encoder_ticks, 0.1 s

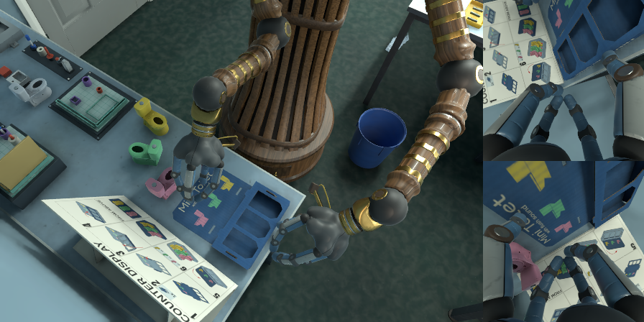R joints -65 32 68 104 -23 -75 -14, 788 -100 84, 63 0 -78, 78 1 63, 97, tips 0 -102 181, 15 0 179, 0 15 179, -15 0 179. L joints 48 54 -79 74 91 -49 -1, 871 163 94, 42 -69 -59, -85 -7 -52, 100, tips 0 105 180, 15 0 179, 0 -15 179, -14 0 179. Torso joints 368. Camera 1127 120 1007, -46 -12 -88, -29 96 2
1313,2413,2822,3226,1783,1192,1891,97,0,-102,181,15,0,179,0,15,179,-15,0,179,2589,2667,1150,2891,3087,1494,2034,100,0,105,180,15,0,179,0,-15,179,-14,0,179,368

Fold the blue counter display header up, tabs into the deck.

1290,2386,2835,3224,1805,1246,1913,105,0,-110,179,15,0,179,0,15,179,-15,0,179,2593,2650,1145,2906,3071,1524,2057,105,0,110,179,15,1,179,0,-15,179,-15,0,179,367
